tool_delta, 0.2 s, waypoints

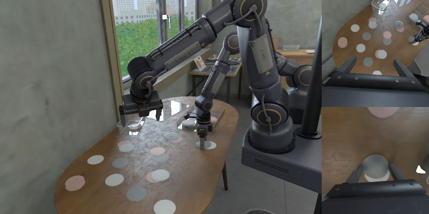R 184 636 1058, 0 100 0, 29 0 96, 79. L -90 333 732, -14 86 50, 96 0 27, 110. Base. Camera 1398, -2 37 93, 100 6 0

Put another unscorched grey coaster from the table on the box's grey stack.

R500501504500500500499 L500500500
